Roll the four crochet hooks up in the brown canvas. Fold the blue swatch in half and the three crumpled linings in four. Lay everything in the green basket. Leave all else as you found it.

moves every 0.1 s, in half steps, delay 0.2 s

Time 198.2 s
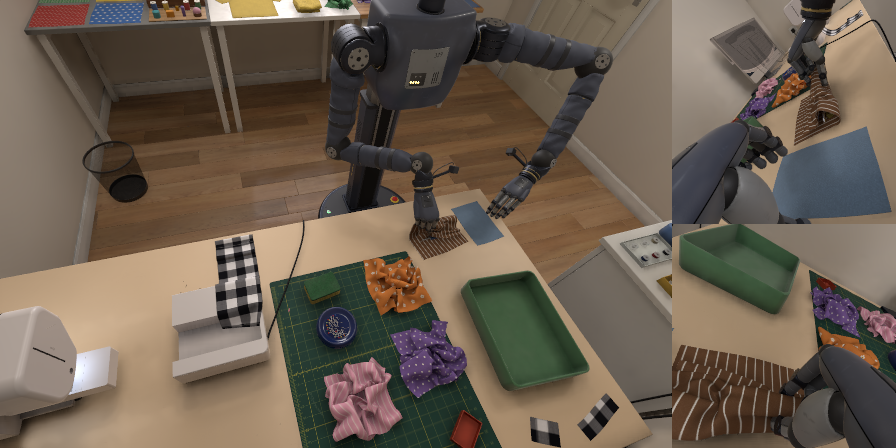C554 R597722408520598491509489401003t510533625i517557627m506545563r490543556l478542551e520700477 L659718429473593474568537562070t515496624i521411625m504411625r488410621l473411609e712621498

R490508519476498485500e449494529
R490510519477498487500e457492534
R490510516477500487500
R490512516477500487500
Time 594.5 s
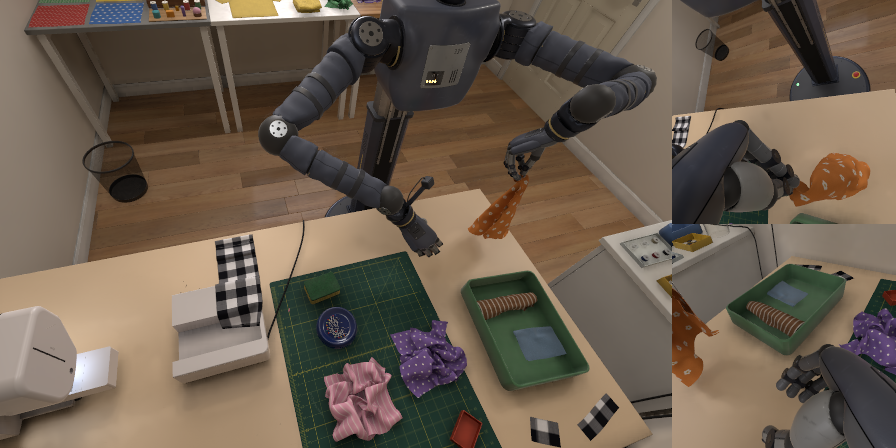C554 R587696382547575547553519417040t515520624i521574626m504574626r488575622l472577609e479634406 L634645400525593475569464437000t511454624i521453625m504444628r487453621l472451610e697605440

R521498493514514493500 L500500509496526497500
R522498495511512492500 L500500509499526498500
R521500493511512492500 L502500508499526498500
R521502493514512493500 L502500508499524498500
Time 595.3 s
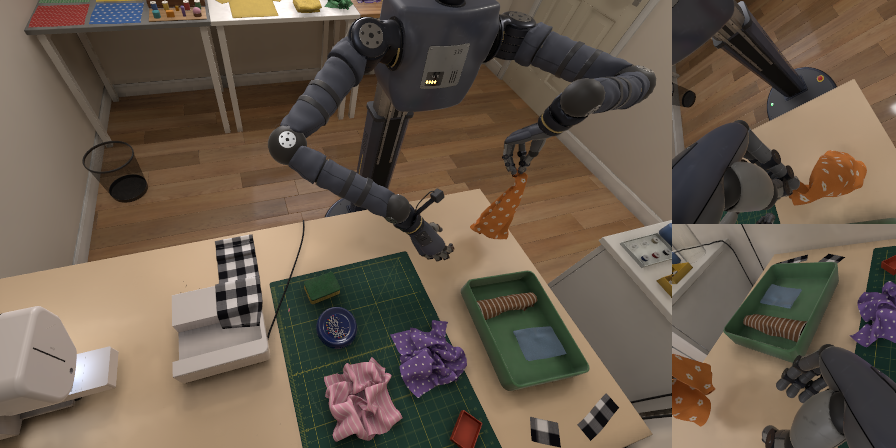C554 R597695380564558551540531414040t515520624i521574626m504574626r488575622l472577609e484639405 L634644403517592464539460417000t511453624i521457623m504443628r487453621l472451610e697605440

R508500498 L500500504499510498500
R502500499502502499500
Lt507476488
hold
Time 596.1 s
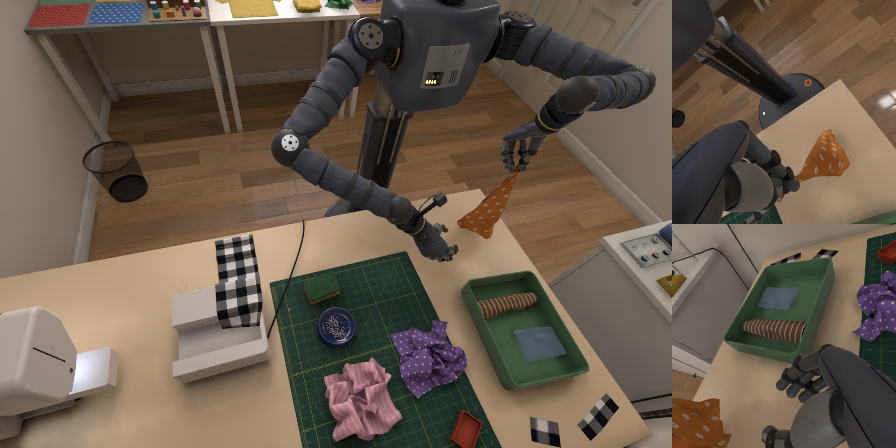C554 R599695379567554550537534413040t515520624i521574626m504574626r488575622l472577609e485640405 L634644404514591462531459414000t511451623i521457623m503443628r487453621l472451610e696605440

hold
hold
hold
hold
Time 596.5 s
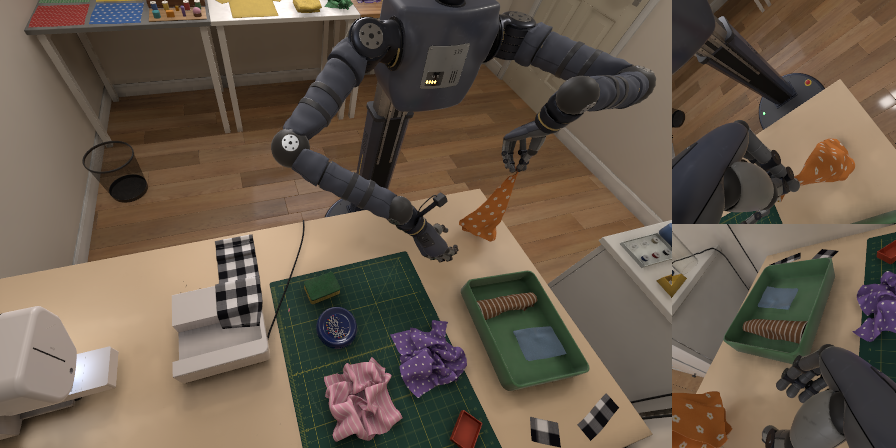C554 R599695379567554550537534413040t515520624i521574626m504574626r488575622l472577609e485640405 L634644404514591462531459414000t511451623i521457623m503443628r487453621l472451610e696605440

hold
hold
hold
hold
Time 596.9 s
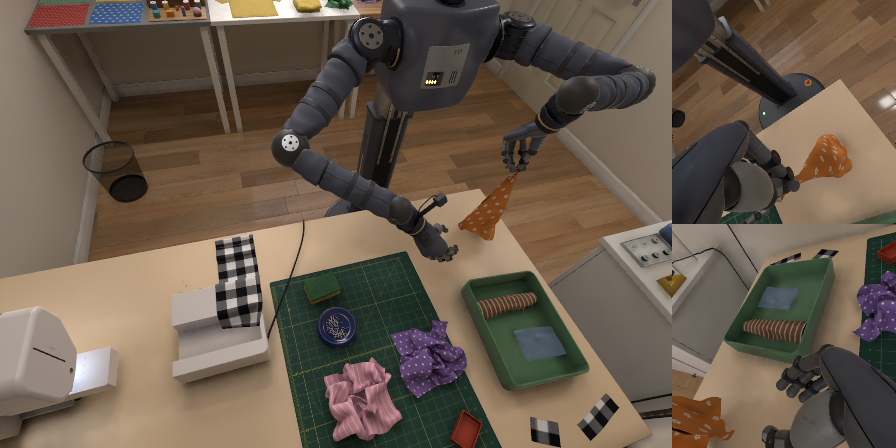C554 R599695379567554550537534413040t515520624i521574626m504574626r488575622l472577609e485640405 L634644404514591462531459414000t511451623i521457623m503443628r487453621l472451610e696605440

hold
hold
hold
hold
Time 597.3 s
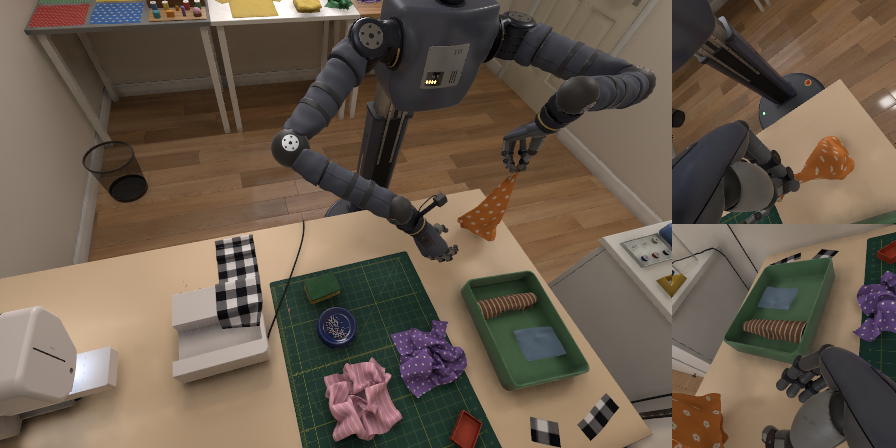C554 R599695379567554550537534413040t515520624i521574626m504574626r488575622l472577609e485640405 L634644404514591462531459414000t511451623i521457623m503443628r487453621l472451610e696605440

hold
hold
hold
hold
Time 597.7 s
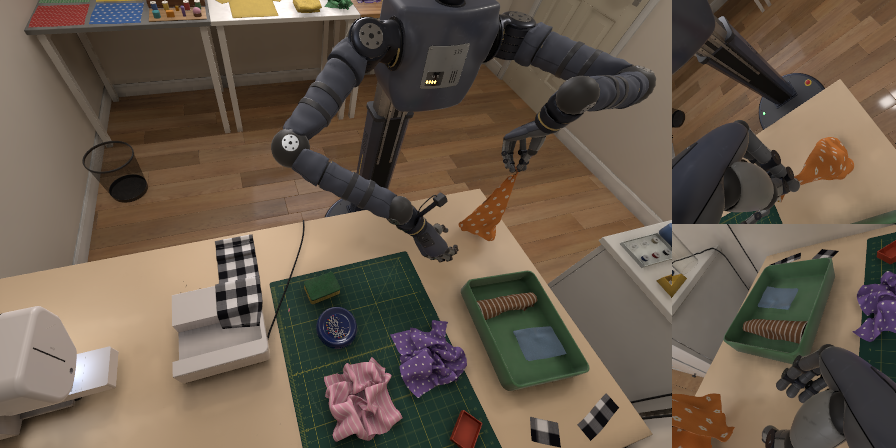C554 R599695379567554550537534413040t515520624i521574626m504574626r488575622l472577609e485640405 L634644404514591462531459414000t511451623i521457623m503443628r487453621l472451610e696605440

hold
hold
hold
hold
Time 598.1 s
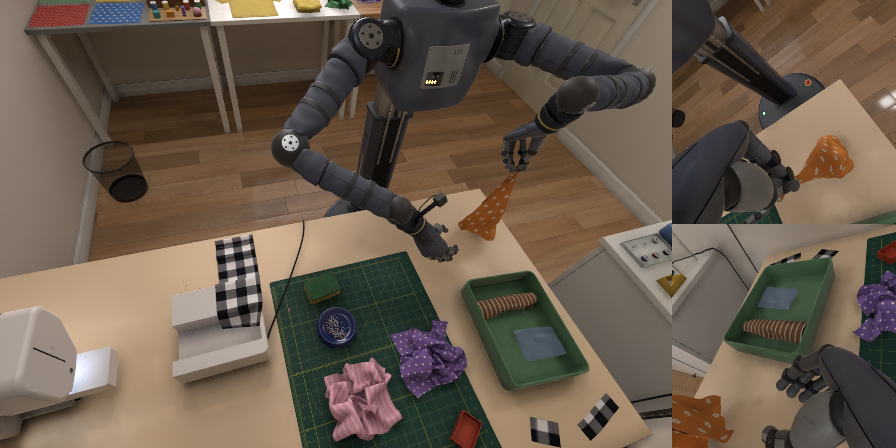C554 R599695379567554550537534413040t515520624i521574626m504574626r488575622l472577609e485640405 L634644404514591462531459414000t511451623i521457623m503443628r487453621l472451610e696605440

hold
hold
hold
hold
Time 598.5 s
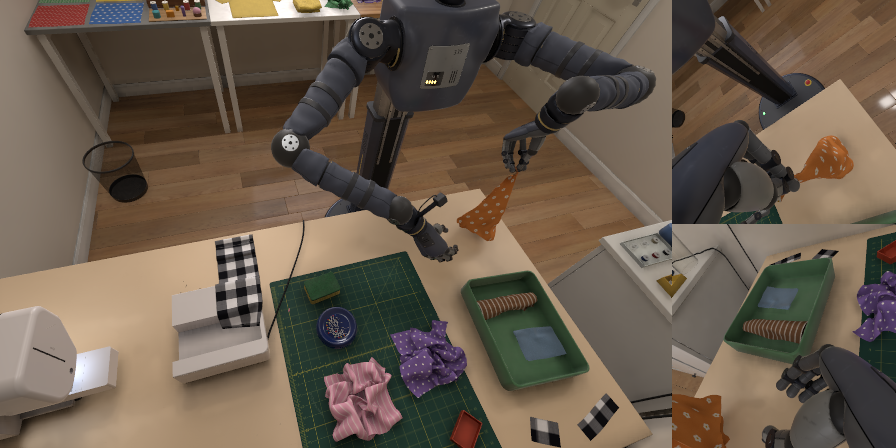C554 R599695379567554550537534413040t515520624i521574626m504574626r488575622l472577609e485640405 L634644404514591462531459414000t511451623i521457623m503443628r487453621l472451610e696605440

hold
hold
hold
hold
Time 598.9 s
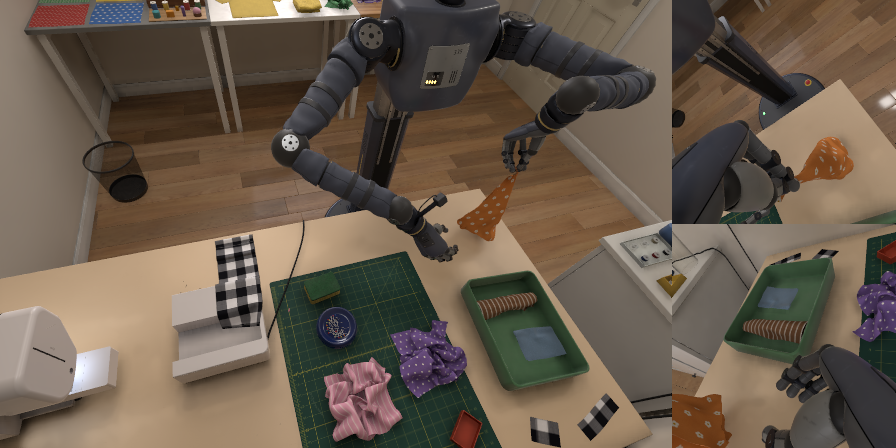C554 R599695379567554550537534413040t515520624i521574626m504574626r488575622l472577609e485640405 L634644404514591462531459414000t511451623i521457623m503443628r487453621l472451610e696605440

hold
hold
hold
hold
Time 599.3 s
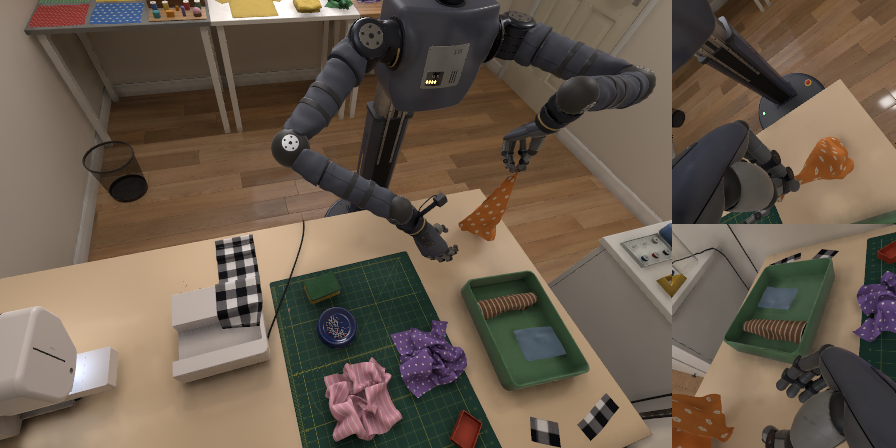C554 R599695379567554550537534413040t515520624i521574626m504574626r488575622l472577609e485640405 L634644404514591462531459414000t511451623i521457623m503443628r487453621l472451610e696605440

R500498504500502500500
R500498509
R499498516497504499500
R499498521496506500500
R500498527494508501500
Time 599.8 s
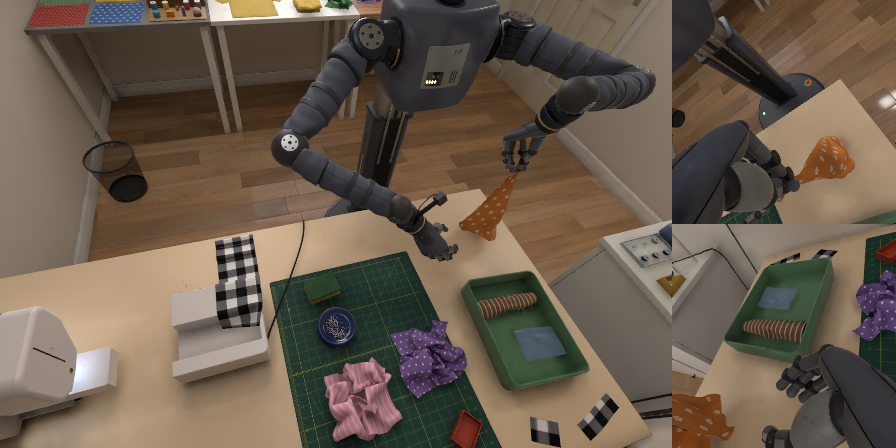C554 R599694380568555549536534413040t515520624i521574626m504574626r488575622l472577609e484641406 L634644404514591462531459414000t511451623i521457623m503443628r487453621l472451610e696605440

R502496530494508501500
R501496533494508501500
R501496531494508501500
R501498529494508501500
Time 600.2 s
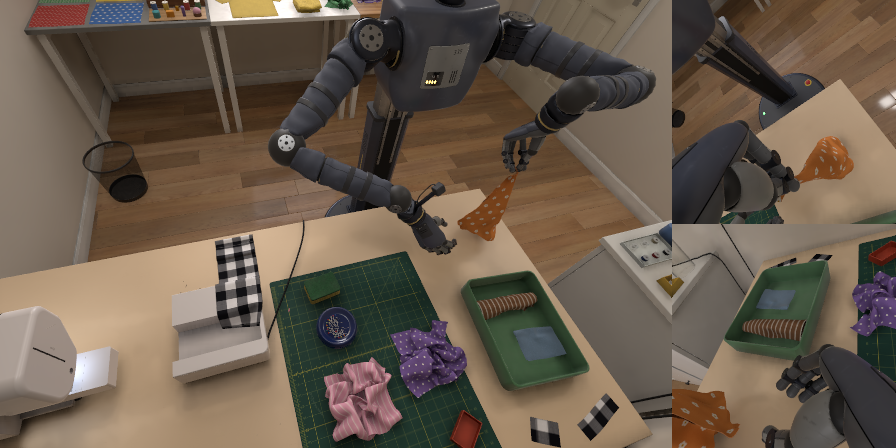C554 R599694386570557543531530410040t515520624i521575626m504574626r488575622l472577609e482645411 L634644404514591462531459414000t511451623i521457623m503443628r487453621l472451610e696605440

R501498524496506500500
R500498518497504499500
R499498512498504501500e498504505
hold
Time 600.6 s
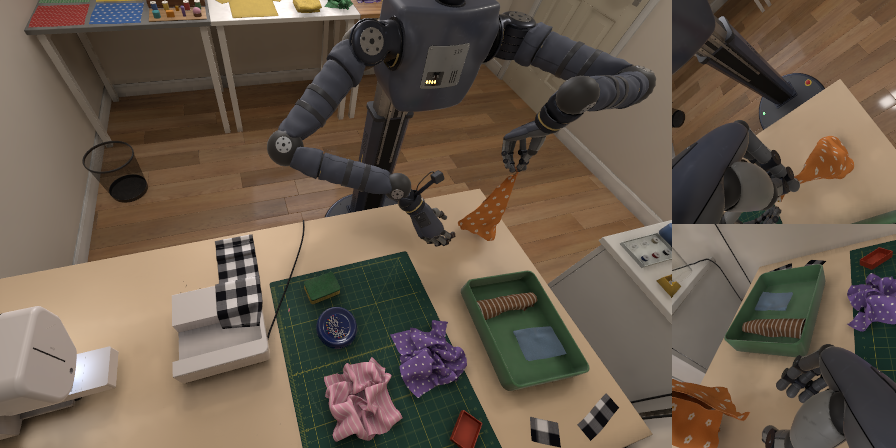C554 R599693391572559537526526407040t515520624i521574626m504574626r488575622l472577609e480649415 L634644404514591462531459414000t511451623i521457623m503443628r487453621l472451610e696605440

R501500502
hold
hold
R504500503
R509502504
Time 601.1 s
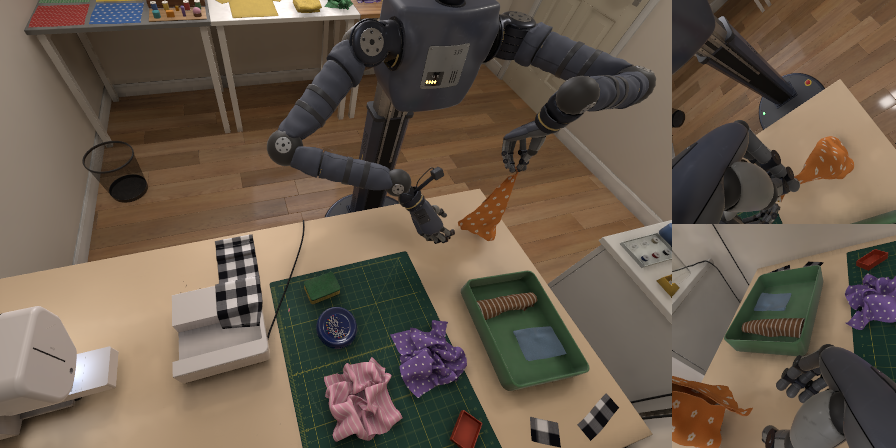C554 R599693392572560535524526406040t515520624i521574626m504574626r488575622l472577609e480649415 L634644404514591462531459414000t511451623i521457623m503443628r487453621l472451610e696605440

R514504506497500499500
R519504506
R524506508495500498500
R531508511495500498500
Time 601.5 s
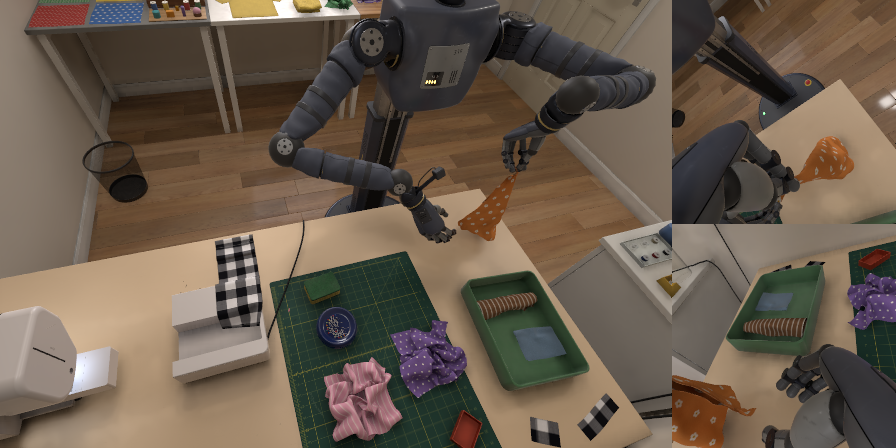C554 R602694393572560535524525406040t515520624i521574626m504574626r488575622l472577609e483652415 L634644404514591462531459414000t511451623i521457623m503443628r487453621l472451610e696605440

R531512511495500498500
R532512510495500498500
R532510510
R530512509497500499500
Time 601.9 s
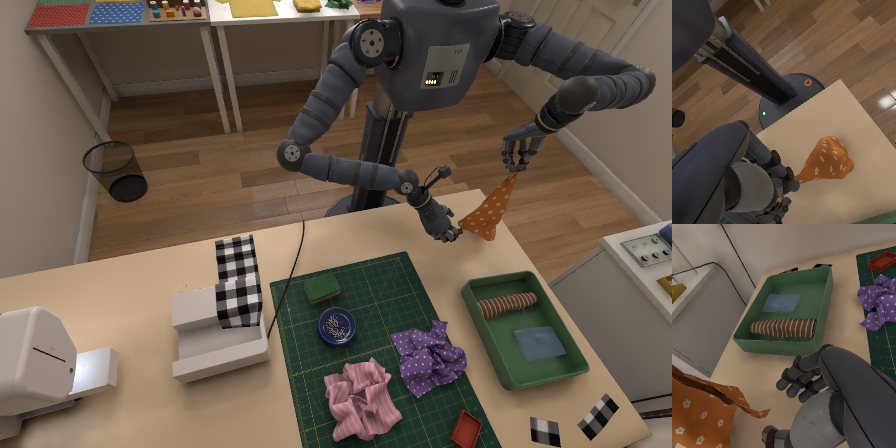C554 R608696395573560532525521405040t515520624i521575626m504574626r488575622l472577609e488658417 L634644404514591462531459414000t511451623i521457623m503443628r487453621l472451610e696605440

R527512509496500500500
R528514510
R525514509
R522512507499500498500e519514501
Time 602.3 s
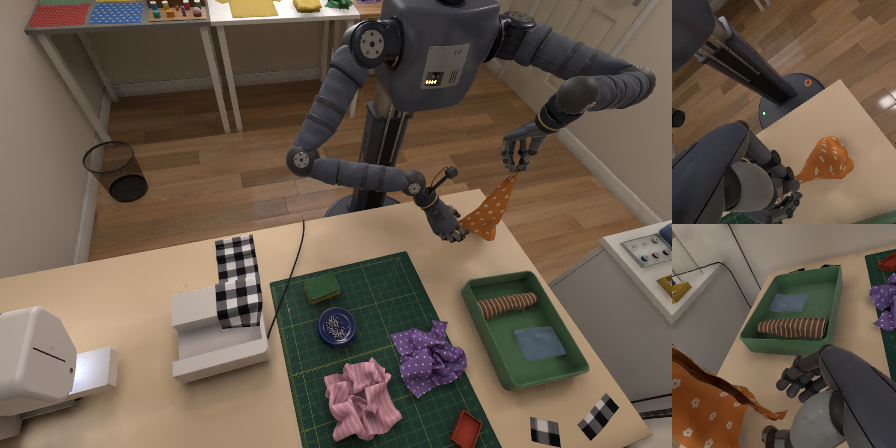C554 R615698397573561531525518405040t515520624i521574626m504574626r488575622l472577609e494663418 L634644404514591462531459414000t511451623i521457623m503443628r487453621l472451610e696605440

R516508505e513508500
R511504503e510506502
Re505504502
R500502500498502501500
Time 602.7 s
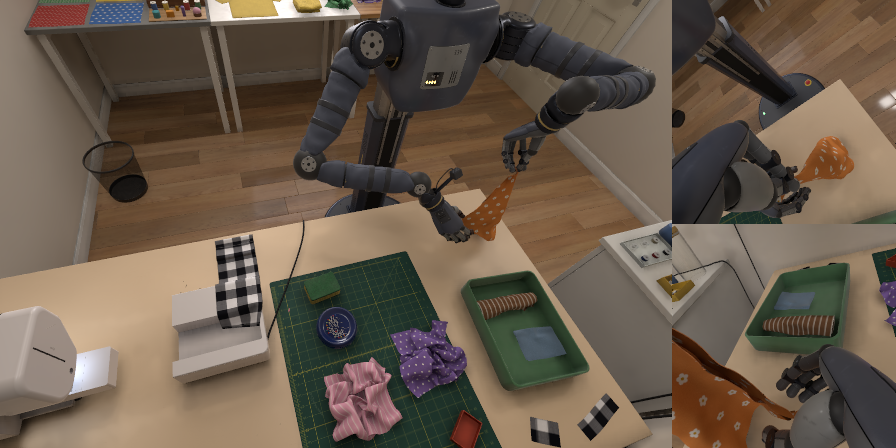C554 R619701398574560531525518405040t515520624i521574626m504574626r488575622l472577609e497665418 L635644404514591462531459414000t511451623i521457623m503443628r487453621l472451610e696605440

R500500500
R500498500500500500500
hold
R500500500
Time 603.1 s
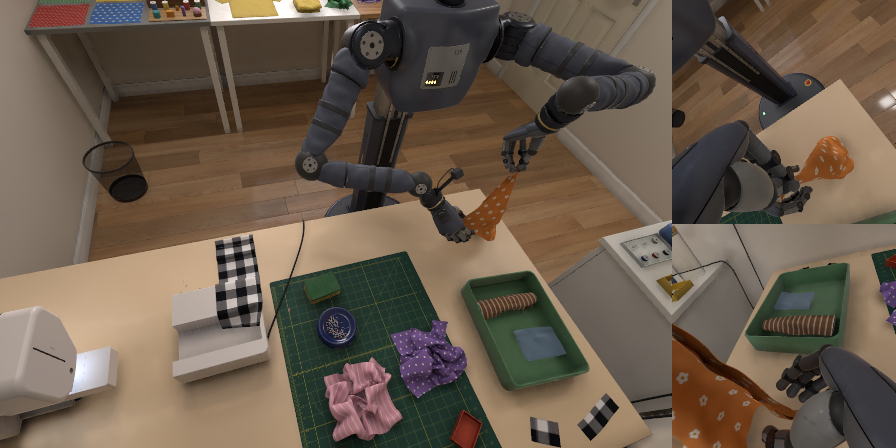C554 R619701398574561530524517405040t515520624i521574626m504574626r488575622l472577609e498666419 L634644404514591462531459414000t511451623i521457623m503443628r487453621l472451610e696605440

R498500501
R495496498
R489492497
R478488493
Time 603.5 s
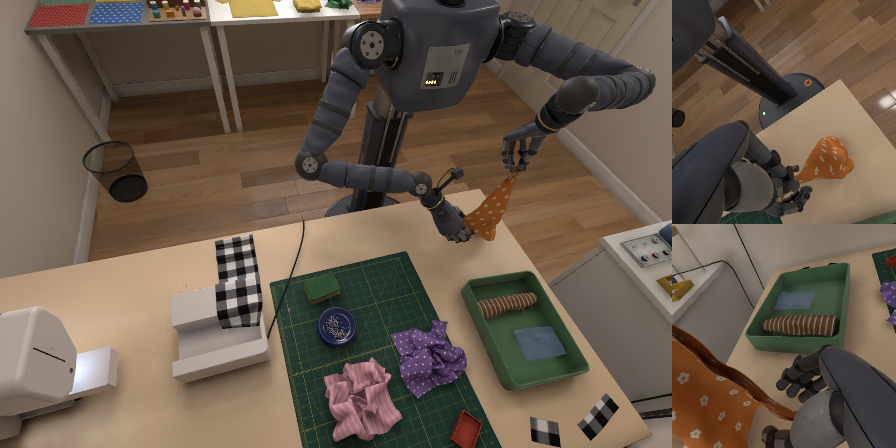C554 R619701398574561530525518405040t515520624i521574626m504574626r488575622l472577609e497665418 L635644404514591462531459414000t511451623i521457623m503443628r487453621l472451610e696605440

R471484492
R463478490499500503500
R458476488
R455476487e459460490
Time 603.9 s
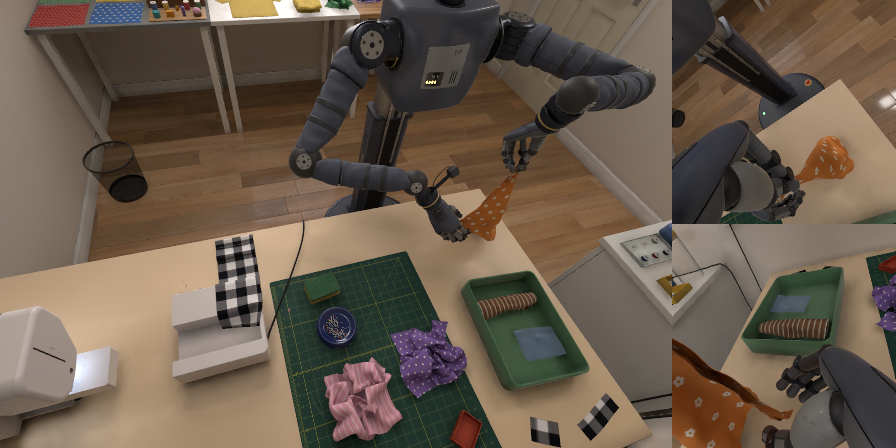C554 R613697396573561530524517405040t515520624i521574626m504574626r488575622l472577609e492662418 L634644404514591462531459414000t511451623i521457623m503443628r487453621l472451610e696605440

R455480487499498503500
R454484486
R453486488499498503500
R451490487496494505500 L496500497500498500500
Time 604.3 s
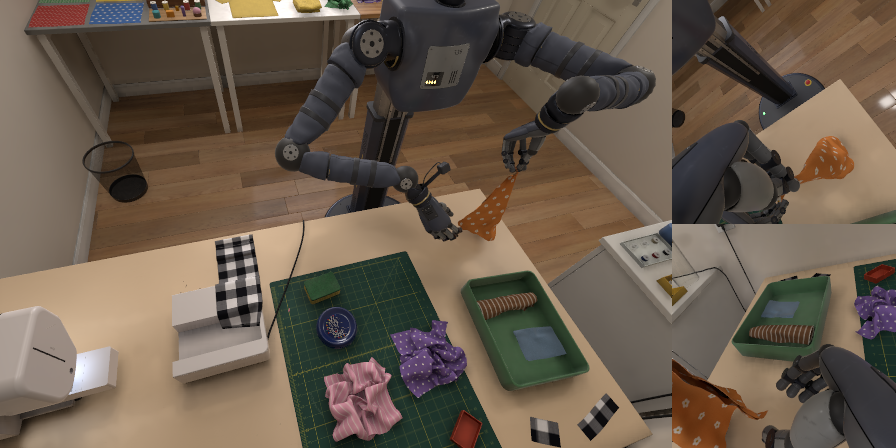C554 R603693393572563530525517405040t515520624i521575626m504574626r488575622l472577609e483654417 L634644404514591462531459414000t511451623i521457623m503443628r487453621l472451610e696605440

R451496487491488509500 L493498495501496502500
R451500487489484510500 L488498490501492502500
R452498489488484511500 L485500485501490502500
R450498490486482512500 L481500481501486502500
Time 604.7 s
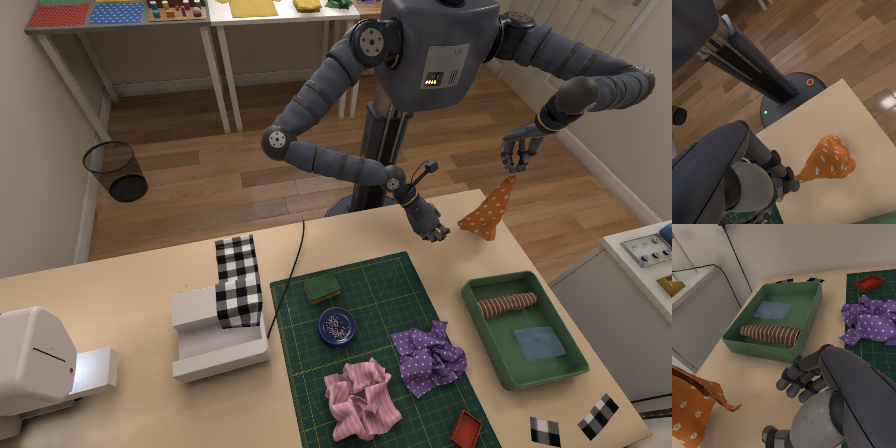C554 R592692391566568531531513406040t515520624i521575626m504574626r488575622l472577609e475644416 L633644403515592463534460415000t511451623i521457623m503443628r487453621l472451610e695605439

R449498493486482512500 L478498480501484502500
R450500495486482512500 L477498478501484502500
R451500496486482512500 L477498478501484502500
R452500498486480512500 L475498479501484502500
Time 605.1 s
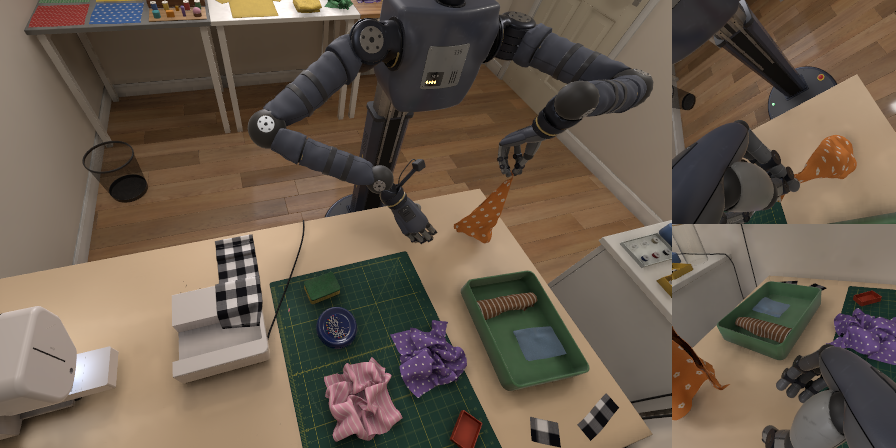C554 R581692389555577531542507409040t515520624i521575626m504574626r488575622l472577609e468634417 L629644399518592466544461419000t511451623i521457623m503443628r487453621l472451610e691605435

R451502501487480514500 L477498478501482502500
R451504501487482514500e480458508 L477498478501482502500e481488485
R452506503488482511500 L477498478503484501500
R458504502488484511500 L477498478501484502500
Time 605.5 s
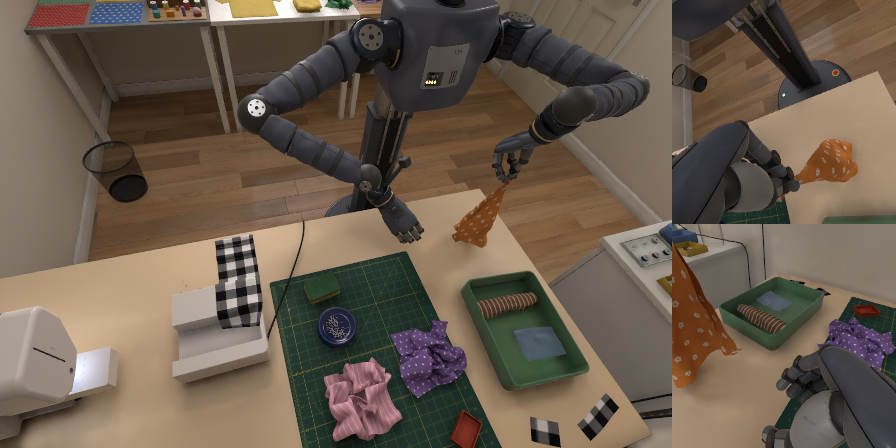C554 R570693389543585530554503416040t515520624i521575626m504574626r488575622l472577609e463625419 L624644394521593469554463425000t511451623i521457623m503443628r487453621l472451610e687604431

R465506502489486510500 L475500479501484502500
R474504502492488506500 L477498478501484502500
R483504502496492505500 L477498478502484504500
R492500502 L477498478502482504500
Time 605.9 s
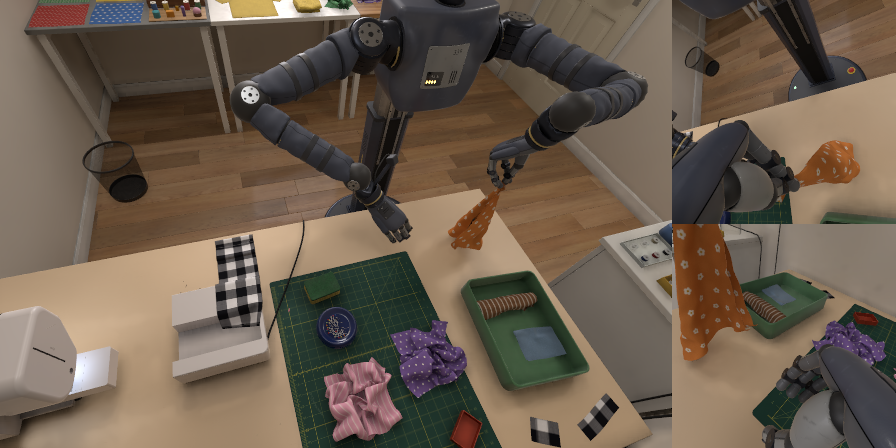C554 R561694390534590527562500422040t515520624i521575626m504574626r488575622l472577609e460620422 L619644390524593473563465431000t511451623i521457623m503443628r487453621l472451610e682603428

L478500480501482502500
R500500500 L478500480501484502500
L477498478501484502500
L477498478501484502500
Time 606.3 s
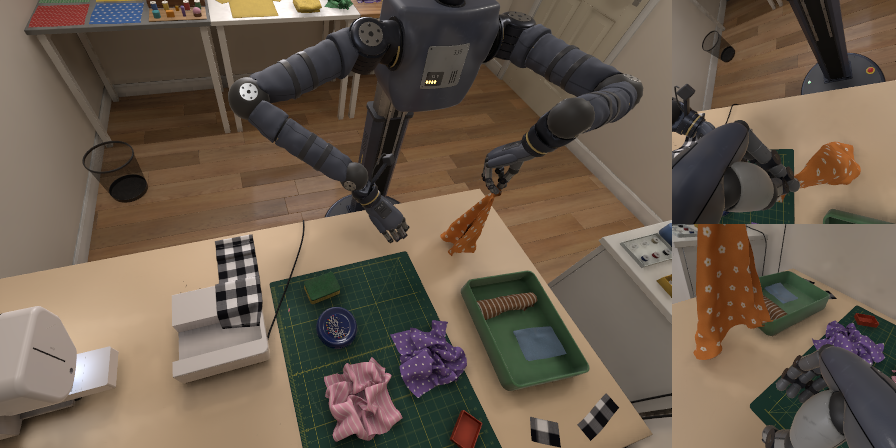C554 R560694390533590527564500423040t515520624i521575626m504574626r488575622l472577609e460620422 L614643385525594478572467439000t511451623i521457623m503443628r487453621l472451610e678603425

L477498478501484502500
L481498481503484501500
L485498483501488502500
L487500489501492502500
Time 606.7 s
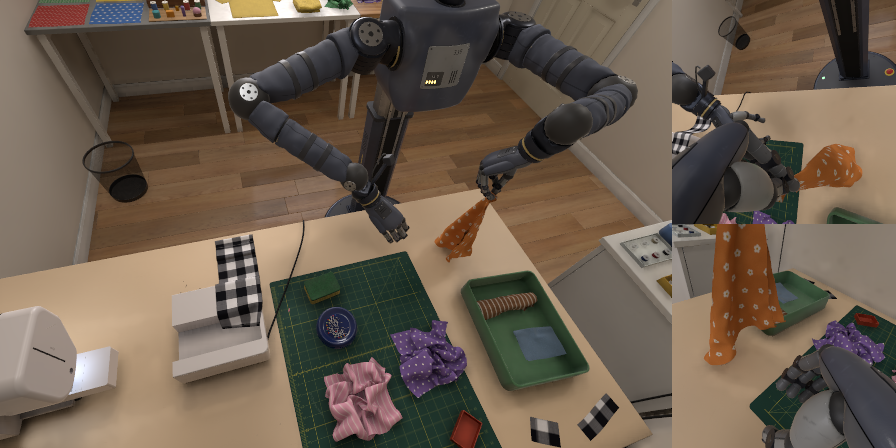C554 R560694390533590527564500423040t515520624i521575626m504574626r488575622l472577609e460620422 L609643381527595483579468448000t511451623i521457623m503443628r487453621l472451610e673603423

L492500493500494500500
hold
hold
hold
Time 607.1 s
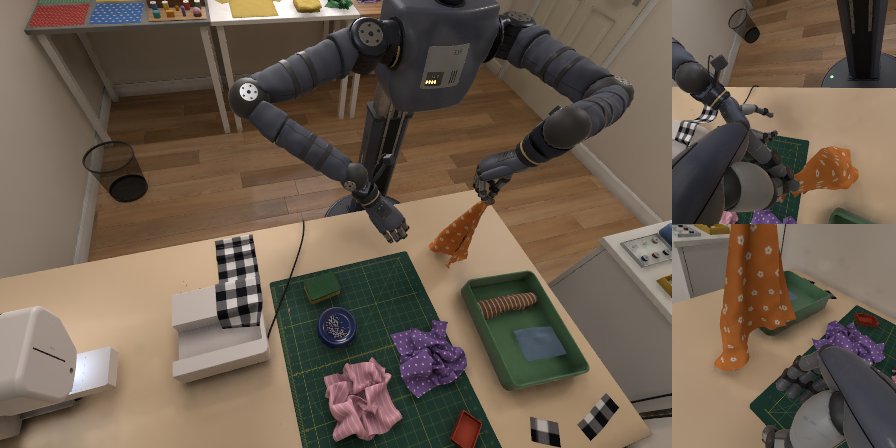C554 R560694390533590527564500423040t515520624i521575626m504574626r488575622l472577609e460620422 L607643379527595484582469452000t511451623i521457623m503443628r487453621l472451610e671603422

hold
L501502502501500502500
L502504504e506498503
L504508507e509500504
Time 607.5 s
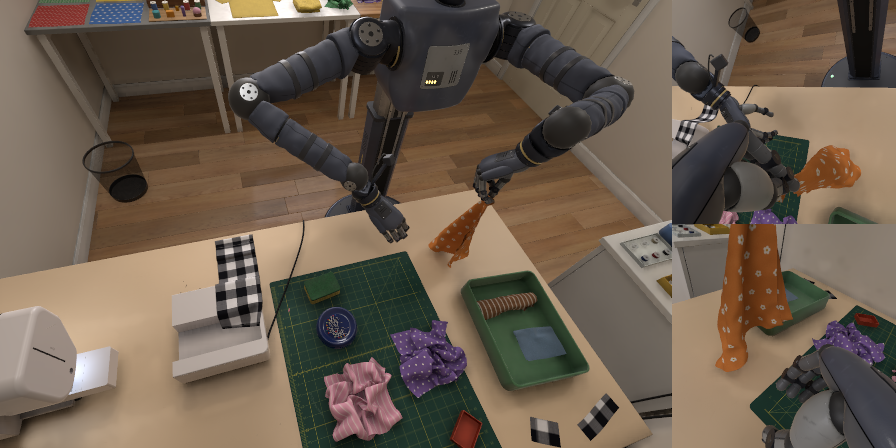C554 R560694390533590527564500423040t515520624i521575626m504574626r488575622l472577609e460620422 L607643379527595484582469452000t511451623i521457623m503443628r487453621l472451610e671603422

L507512510501500502500e512506505
L508516511
L507518514502500504500
L507518514
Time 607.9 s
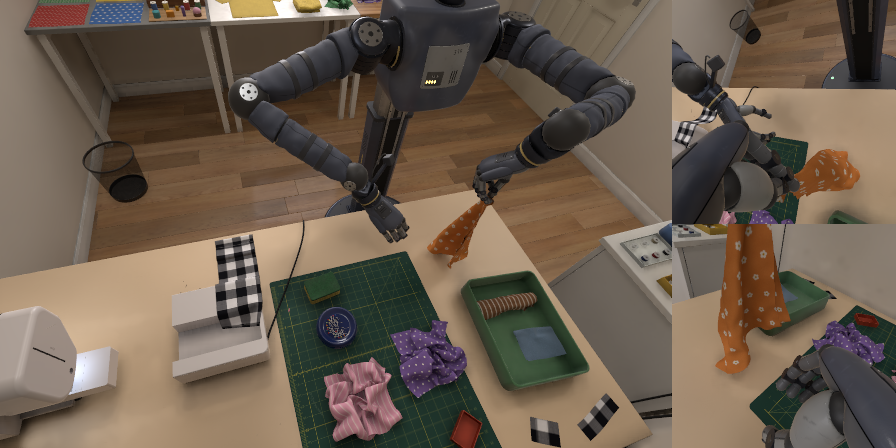C554 R560694390533590527564500423040t515520624i521575626m504574626r488575622l472577609e460620422 L609646381526595485582470452000t511451623i521457623m503443628r487453621l472451610e673604423

L509516513501500502500
L509516513501500502500
L508516516
L508516516501500502500
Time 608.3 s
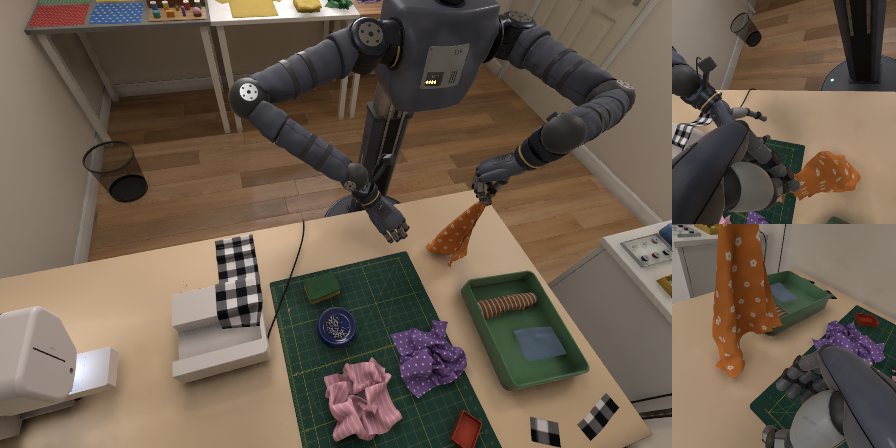C554 R560694390533590527564500423040t515520624i521575626m504574626r488575622l472577609e460620422 L610650384524596486583472451000t511451623i521457623m503443628r487453621l472451610e677607425

L508516516
L510516515501500502500
L511516517
L511516517501500502500
